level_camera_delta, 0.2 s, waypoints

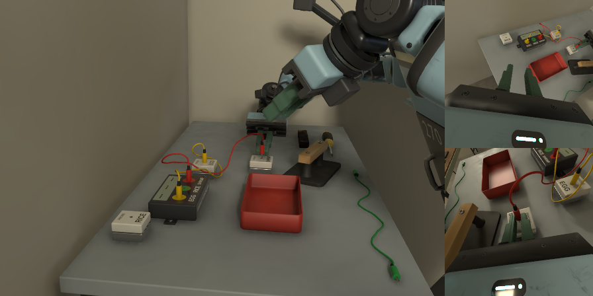R 111 345 1127, -18 53 -83, -98 1 22, 11. L 84 129 620, -54 67 52, 69 -1 72, 26. Base. Camera 400, 0 29 96, 100 -1 0

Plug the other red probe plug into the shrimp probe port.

R500498501500500500489 L500499500
